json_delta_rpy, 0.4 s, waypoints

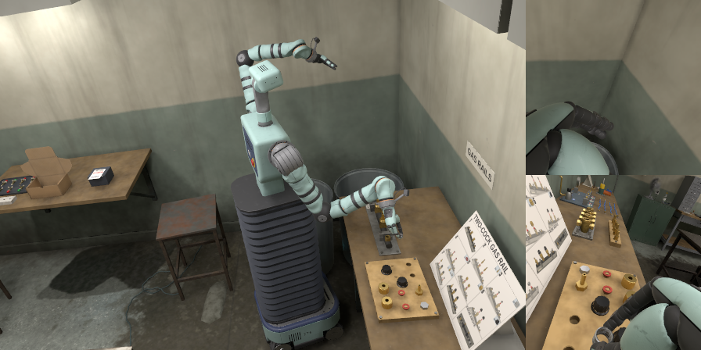R 371 -514 128, 33 -28 -90, -65 -76 0, 7, tips 13 26 104, 13 52 105, 6 38 53. L 427 238 597, 65 -54 -53, -41 -84 36, 81, tips 13 10 103, 18 -89 104, 3 -89 105. Base. Camera -292 -1665 1287, 12 84 -53, 96 -24 -16

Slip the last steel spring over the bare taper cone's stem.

{"right": {"position": {"x": 16.9, "y": 157.8, "z": 10.3}, "rotation": {"roll": 0.3, "pitch": 0.3, "yaw": 26.0}, "grip": 0.00, "thumb": {"thumb_x": -0.1, "thumb_y": 7.6, "thumb_z": -2.4}, "index": {"index_x": 0.9, "index_y": -8.2, "index_z": -2.4}, "middle": {"middle_x": 0.0, "middle_y": 0.0, "middle_z": -0.2}}, "left": {"position": {"x": -0.5, "y": 0.8, "z": 0.0}, "rotation": {"roll": 0.0, "pitch": -0.1, "yaw": 0.0}}, "base": {"forward": -0.1, "left": -0.1, "turn_left": 0.0}}
